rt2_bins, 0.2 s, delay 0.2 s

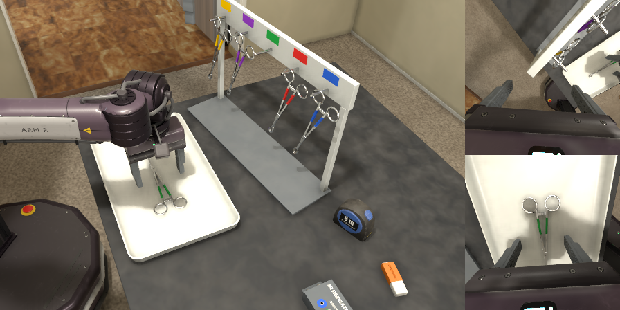R 530 33 35, 2 1 -100, -75 -66 -2, 79. L 517 333 258, 0 0 -100, 0 -100 0, 110. Camera 828 -512 702, -18 68 -71, 96 28 3

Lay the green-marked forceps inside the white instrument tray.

0 136 132 153 139 109 128 0 128 128 128 128 128 128 0
